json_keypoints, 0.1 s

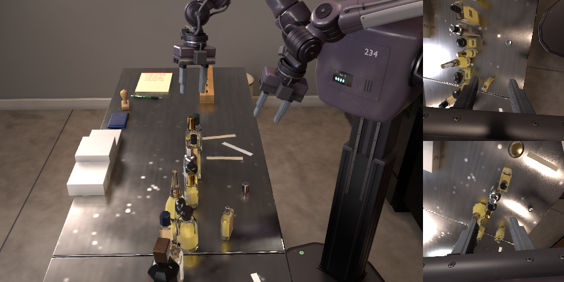R 459 -329 314, 21 11 -97, -93 32 -17, 48. L 421 -90 307, 17 -30 -94, -66 67 -33, 46. Camera 1227 480 855, -61 -58 -54, -69 72 0
{"right": {"points": [433.5, -341.4, 430.2, 490.8, -339.6, 319.4, 427.1, -317.6, 307.9]}, "left": {"points": [401.2, -54.0, 420.0, 399.3, -67.5, 296.3, 443.1, -112.1, 318.2]}}

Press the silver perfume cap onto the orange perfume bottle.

{"right": {"points": [438.5, -318.9, 425.2, 503.3, -305.7, 319.4, 437.0, -300.7, 301.8]}, "left": {"points": [393.2, -52.6, 408.5, 392.5, -78.2, 286.7, 442.9, -113.1, 311.7]}}
